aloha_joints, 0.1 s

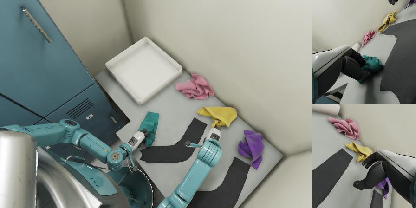R joints 27 12 3 102 12 -86 0, 541 -298 903, 0 0 -100, 100 0 0, 60, tips 15 9 124, 21 84 125, 4 84 125. L joints 32 11 -85 104 -33 -92 85, 392 -16 824, 39 1 -92, -92 -3 -40, 15, tips 15 -30 125, 21 -59 126, 4 -60 126. Torso joints 334. Base. Camera 266 -257 1744, 31 30 -90, 57 -82 -7
[0.560, 0.197, -1.486, 1.822, -0.581, -1.600, 1.490, 0.16, 0.015, -0.030, 0.125, 0.021, -0.059, 0.126, 0.004, -0.060, 0.126, 0.467, 0.210, 0.052, 1.786, 0.216, -1.508, -0.006, 0.62, 0.015, 0.009, 0.124, 0.021, 0.084, 0.125, 0.004, 0.084, 0.125, 0.334, 0.000, 0.000, 0.000]

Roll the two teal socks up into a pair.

[0.562, 0.197, -1.481, 1.805, -0.570, -1.585, 1.493, 0.00, 0.015, -0.037, 0.125, 0.021, -0.058, 0.125, 0.004, -0.059, 0.125, 0.470, 0.210, 0.052, 1.783, 0.216, -1.508, -0.006, 0.62, 0.015, 0.010, 0.124, 0.021, 0.084, 0.125, 0.004, 0.085, 0.125, 0.334, 0.000, 0.000, 0.000]
